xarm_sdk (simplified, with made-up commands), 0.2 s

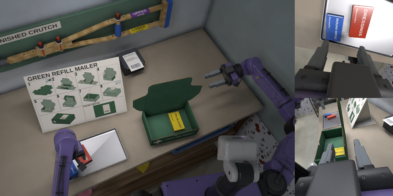R 573 -169 1019, -9 96 -26, 100 9 0, 44. L 327 477 915, 1 -1 -100, 32 -95 1, 66. Base. Camera -110 333 2110, 50 -15 -85, -19 -98 7
right.set_servo_cartesian([573.2, -169.2, 1018.6, -180.0, -75.2, 95.3])
right.set_gripper_position(400)
left.set_servo_cartesian([326.9, 476.7, 914.6, 179.3, -0.4, 18.5])
left.set_gripper_position(593)
base.move(0.0, 0.0, 0.0)

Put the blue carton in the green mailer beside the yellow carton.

right.set_servo_cartesian([573.3, -169.2, 1018.3, -180.0, -75.2, 95.3])
left.set_servo_cartesian([314.0, 506.6, 912.9, 179.8, -0.1, 20.0])
